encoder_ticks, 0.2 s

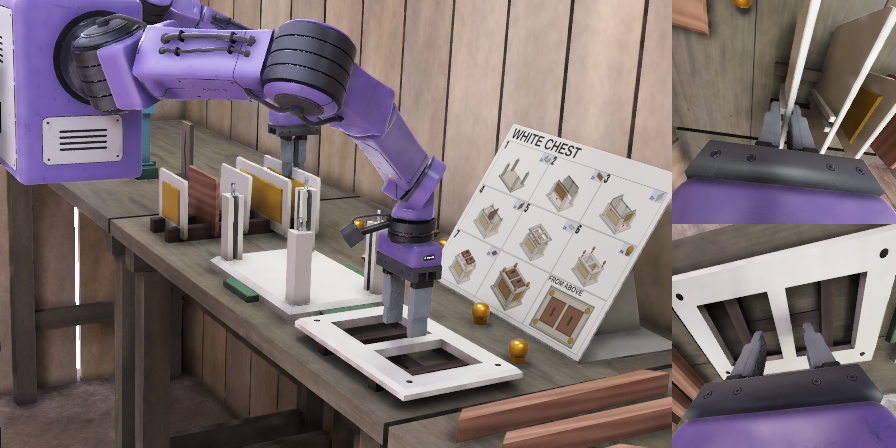R joints 111 65 41 107 -71 -69 55, 454 -348 881, 0 0 -100, -3 100 0, 52. L joints 101 37 47 54 -37 -79 121, 629 390 935, 0 0 -100, -100 -3 0, 15. Torso joints 819. Base. Camera -353 -1617 1417, 46 85 -26, 88 -47 5
3306,2788,2516,3261,1240,1265,2673,52,3193,2468,2581,2657,1630,1145,3428,15,819,0,0,2048

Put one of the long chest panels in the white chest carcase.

3306,2789,2515,3262,1239,1265,2673,52,3214,2473,2577,2670,1636,1128,3438,8,820,0,0,2048
